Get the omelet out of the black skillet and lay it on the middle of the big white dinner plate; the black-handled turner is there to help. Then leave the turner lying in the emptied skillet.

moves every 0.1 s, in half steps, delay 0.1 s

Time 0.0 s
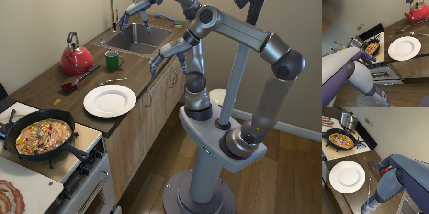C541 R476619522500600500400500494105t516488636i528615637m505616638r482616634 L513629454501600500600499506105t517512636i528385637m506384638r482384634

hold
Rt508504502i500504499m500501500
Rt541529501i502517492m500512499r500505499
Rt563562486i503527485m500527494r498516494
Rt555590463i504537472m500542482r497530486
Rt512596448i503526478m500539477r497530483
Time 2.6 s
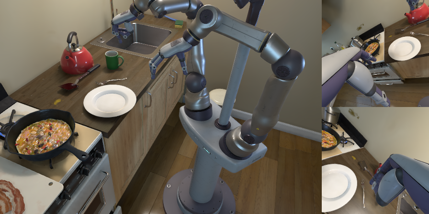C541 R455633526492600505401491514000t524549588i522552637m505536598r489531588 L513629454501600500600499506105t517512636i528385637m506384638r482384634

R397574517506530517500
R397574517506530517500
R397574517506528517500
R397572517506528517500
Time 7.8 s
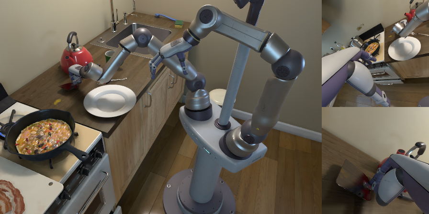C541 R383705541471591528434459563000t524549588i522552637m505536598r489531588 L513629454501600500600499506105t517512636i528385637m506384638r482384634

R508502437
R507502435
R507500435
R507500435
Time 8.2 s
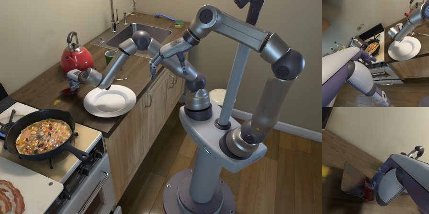C541 R385705529470591528434459563000t524549588i522552637m505536598r489531588 L513629454501600500600499506105t517512636i528385637m505384638r482384634

R508500437i500499500
R507502435
R507502435
R508500437i500498499
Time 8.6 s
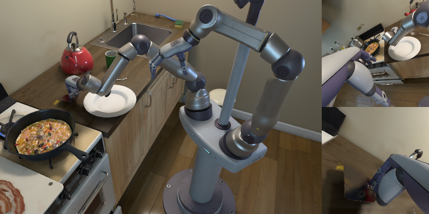C541 R387705513470591528434459563000t524549588i522552637m506536598r489531588 L513629454501600500600499506105t517512636i528385637m506384638r482384634

R508500441
R504498452
R503494465
R503476483i500501501
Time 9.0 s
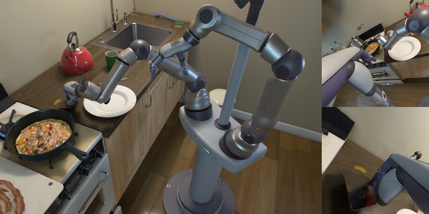C541 R388705501471591528434459563000t524549588i522551636m506536598r489531588 L513629454501600500600499506105t517512636i528385637m506384638r482384634

R500458498
R498438511
R498430519500496500500
R497442544500486502500
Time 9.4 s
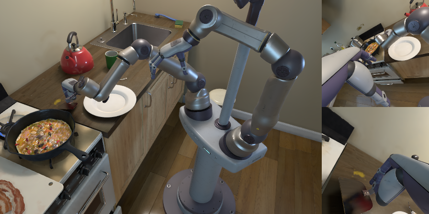C541 R388695501471591528434459563000t524549588i522552637m505536598r489531588 L513629454501600500600499506105t517512636i528385637m506384638r482384634

R496468570501476504500
R494488591503466505500
R494502601503458505500
R496506609503454504500
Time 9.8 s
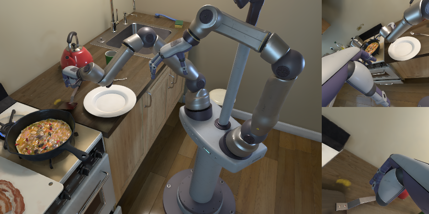C541 R387688514464590524426457551000t524549588i522552637m505536598r489531588 L513629453501600500600499506105t517512636i528385637m506384638r482384634

R497508603503456504500
R498508578501468504500
R501506553500478502500
R501504526500488500500
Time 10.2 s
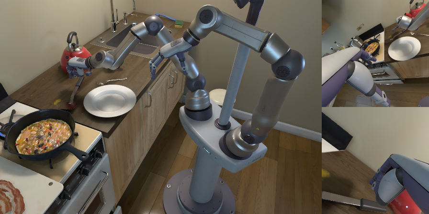C541 R385690535455588514415453524000t524549588i522552637m505536598r489531588 L513629454501600500600499506105t517512636i528385637m505384638r482384634

hold
hold
hold
Ri500501500
